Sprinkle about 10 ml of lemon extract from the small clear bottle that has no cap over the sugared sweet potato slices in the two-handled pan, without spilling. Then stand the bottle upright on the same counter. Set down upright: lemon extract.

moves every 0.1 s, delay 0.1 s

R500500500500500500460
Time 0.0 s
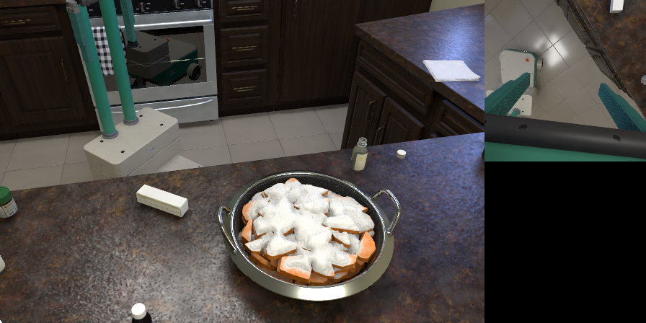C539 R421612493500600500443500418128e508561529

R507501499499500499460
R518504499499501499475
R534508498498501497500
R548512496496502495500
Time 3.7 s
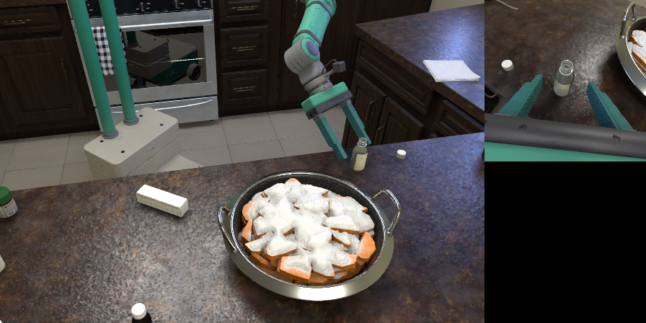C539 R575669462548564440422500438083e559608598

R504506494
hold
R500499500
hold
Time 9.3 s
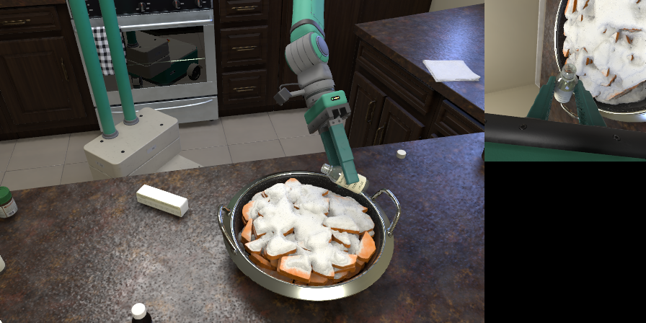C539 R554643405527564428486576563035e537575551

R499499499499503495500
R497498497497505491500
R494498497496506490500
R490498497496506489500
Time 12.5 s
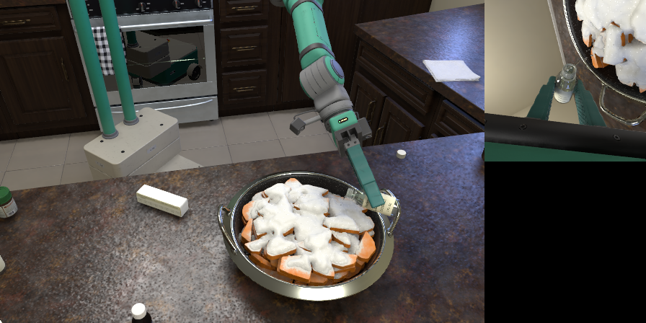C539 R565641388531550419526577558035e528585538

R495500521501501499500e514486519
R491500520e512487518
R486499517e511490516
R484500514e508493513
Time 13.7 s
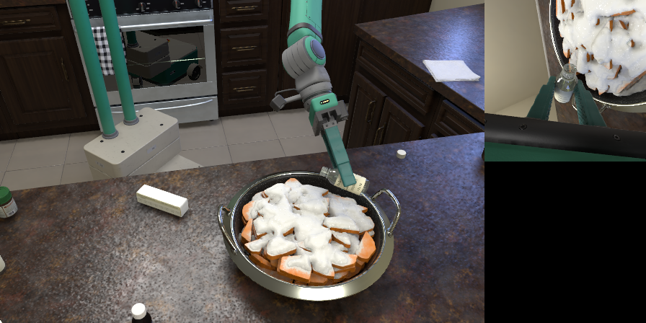C539 R554643403528561426509575565035e536574550

R500501502502497505500
hold
hold
hold
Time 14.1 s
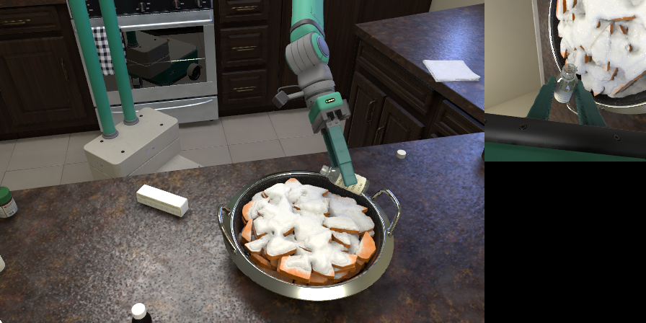C539 R554643404527565429502574567035e535574549

hold
hold
hold
hold
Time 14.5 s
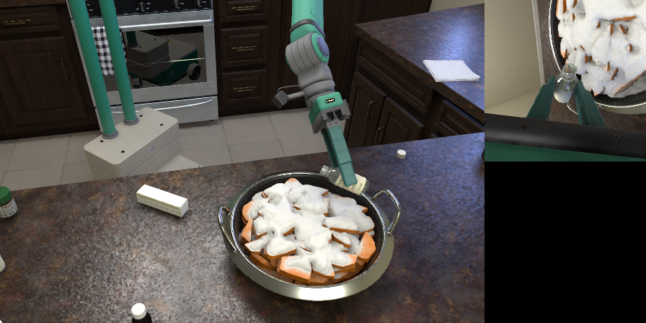C539 R554643404527565428502574567035e535574549

hold
hold
hold
hold
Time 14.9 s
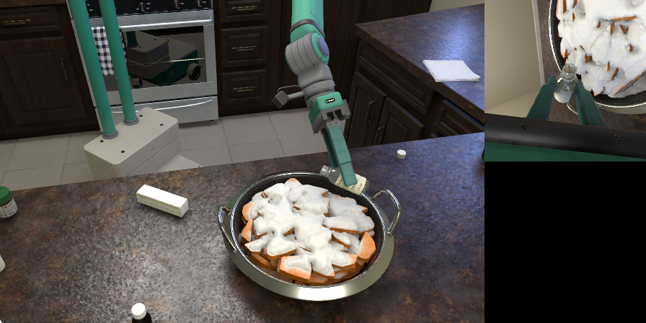C539 R554643404527565428502574567035e535574549

hold
hold
hold
hold
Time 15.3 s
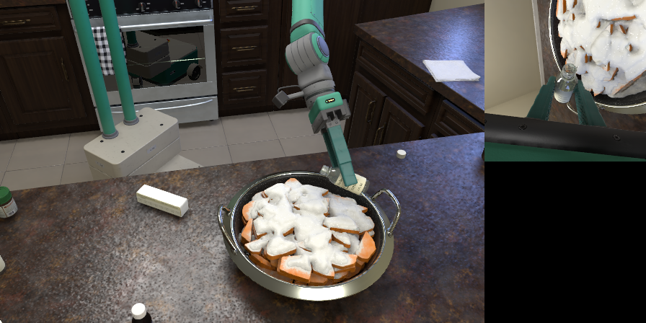C539 R554643404527565428502574567035e535574549

hold
hold
hold
hold
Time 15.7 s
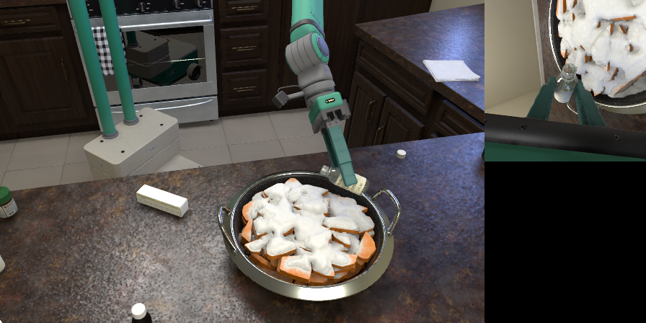C539 R554643404527565428502574567035e535574549

hold
hold
hold
hold
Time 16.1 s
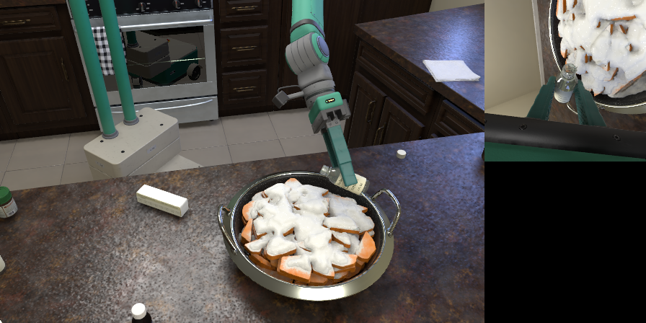C539 R554643404527565428502574567035e535574549

hold
hold
hold
hold
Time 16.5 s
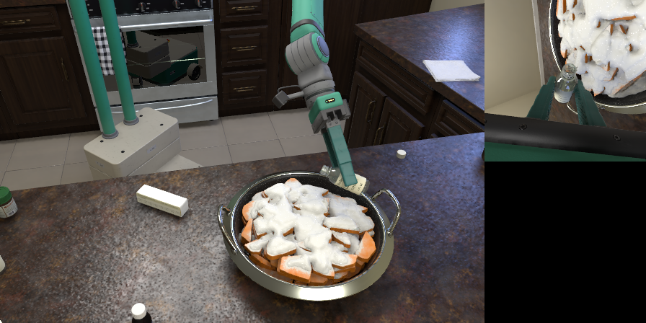C539 R554643404527565428502574567035e535574549

hold
hold
hold
hold
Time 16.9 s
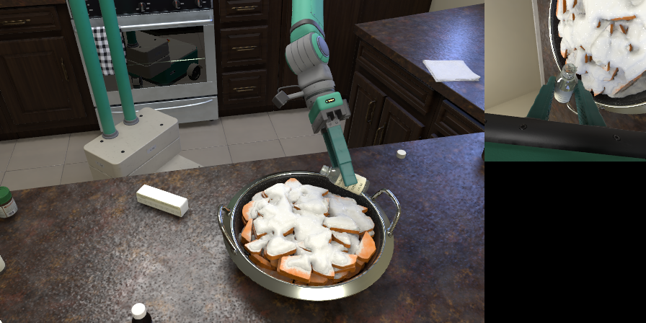C539 R554643404527565428502574567035e535574549

hold
hold
hold
hold
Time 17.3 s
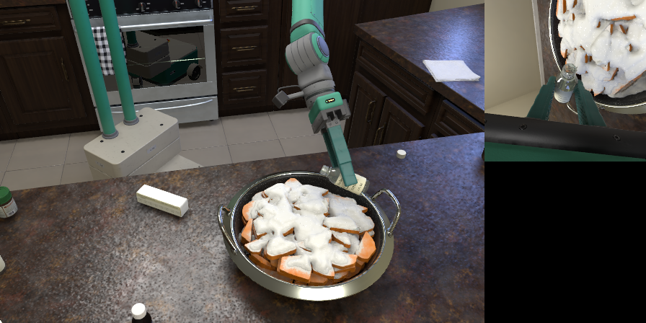C539 R554643404527565428502574567035e535574549

hold
hold
hold
hold
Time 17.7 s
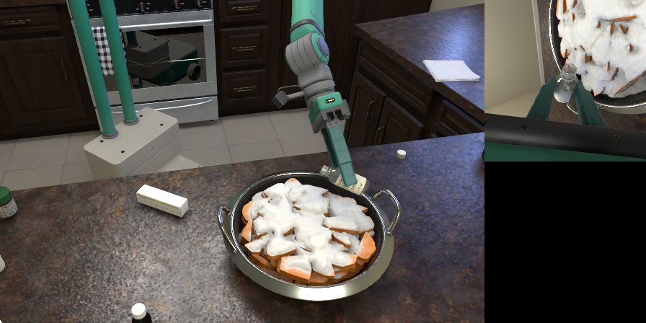C539 R554643404527565428502574567035e535574549

hold
hold
hold
hold
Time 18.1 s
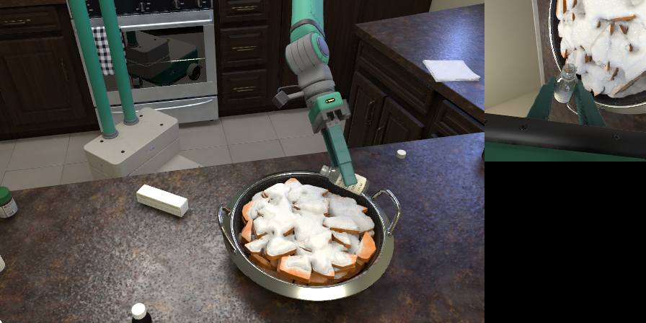C539 R554643404527565428502574567035e535574549

hold
hold
hold
hold
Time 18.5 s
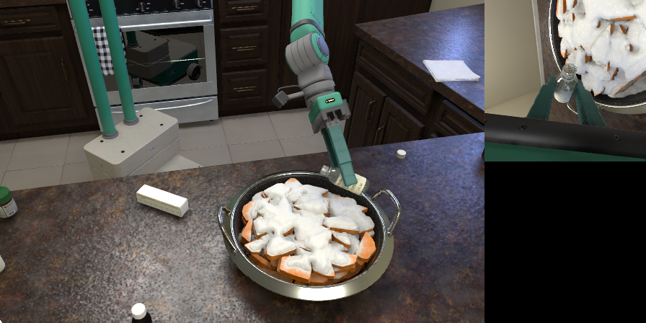C539 R554643404527565428502574567035e535574549

hold
hold
hold
hold
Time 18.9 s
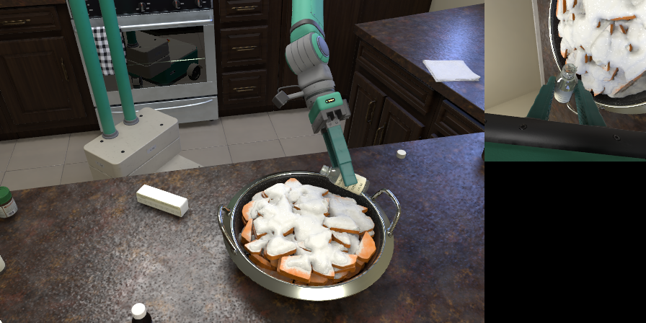C539 R554643404527565428502574567035e535574549

hold
hold
hold
hold
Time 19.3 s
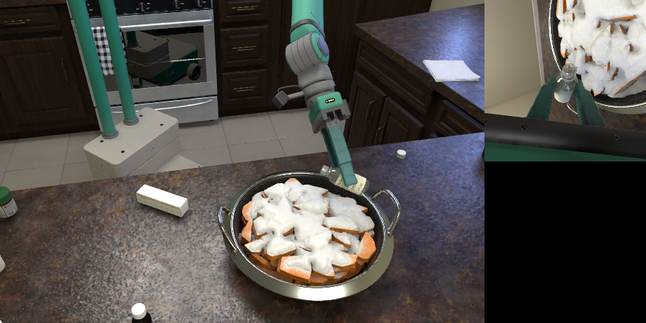C539 R554643404527565428502574567035e535574549

R500499501499499500500
R503497508499497502500
R507494517498493506500e507490514
R512491527496488510500e512486523
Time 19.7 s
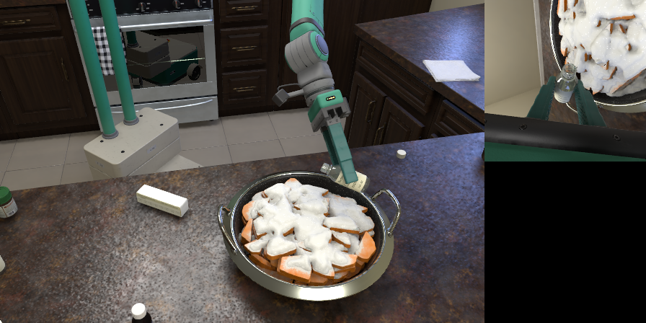C539 R555642406528564429498575566035e536573550

R513491533494484514500e515487529
R515492535493481517500
R514494533493479518500
R513496532492478517500
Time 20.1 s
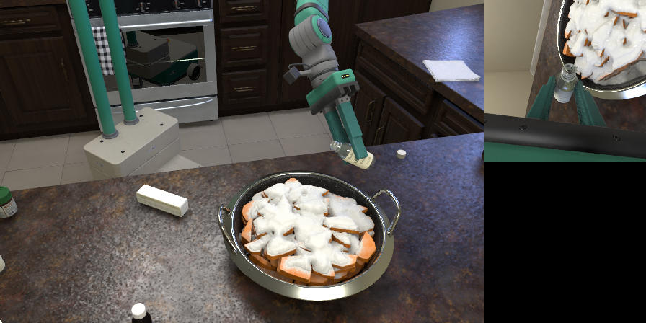C539 R562638422533564431460576552035e544568565

R513498531491478517500e513501526
R513500530491478518500e513504525
R512502529491479518500e513508525
R512504528490479517500e513512524
